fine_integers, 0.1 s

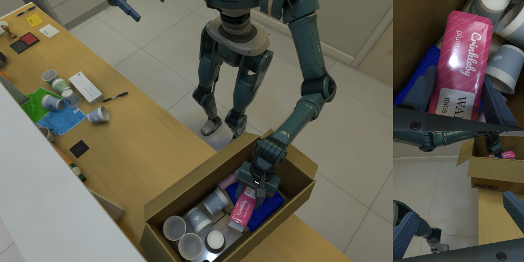R 365 -46 510, -14 83 -53, 97 21 8, 110. L 520 485 166, 43 11 -89, 23 -97 -1, 54. Camera 722 512 907, -32 -37 -87, -69 73 -6
36475,-4616,50960,-13807,-17973,-8542,11000,52025,48488,16638,-29755,-3407,-7019,5399

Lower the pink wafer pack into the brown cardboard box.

36466,-4624,50961,-13805,-17973,-8543,11000,52024,48491,16329,-29753,-3404,-7022,5200
